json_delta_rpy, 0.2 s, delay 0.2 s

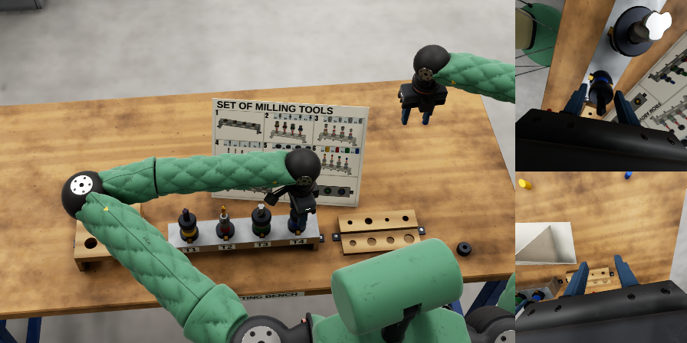R 721 -204 1052, 0 0 -100, 8 -100 0, 47. L 509 122 945, 0 0 -100, 97 24 0, 49. Base. Camera -387 272 2426, 57 -3 -82, -5 -100 0

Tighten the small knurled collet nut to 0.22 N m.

{"left": {"position": {"x": 0.0, "y": -0.7, "z": 0.6}, "rotation": {"roll": 0.0, "pitch": 0.0, "yaw": 20.8}}}
